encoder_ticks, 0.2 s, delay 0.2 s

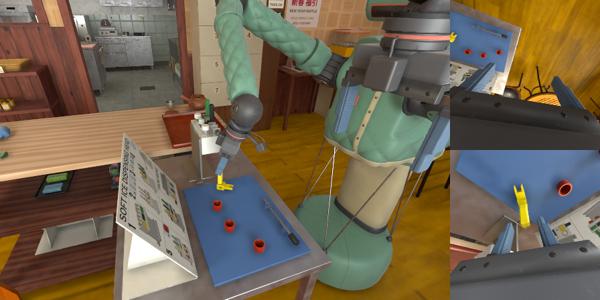R joints 123 16 -129 110 -86 65 123, 735 -5 96, 27 -21 -94, 61 79 0, 46. L joints 135 61 -115 108 114 -98 44, 674 389 366, 0 0 -100, 0 100 0, 110. Torso joints 445. Base. Camera 993 564 519, -37 -78 -50, -91 42 1
3446,2228,581,3295,1074,2783,3449,46,3586,2746,738,3277,3343,931,2546,110,445,0,0,2048

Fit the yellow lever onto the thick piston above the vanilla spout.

3403,2242,601,3292,1031,2803,3463,46,3586,2747,738,3279,3342,931,2546,110,446,0,0,2048
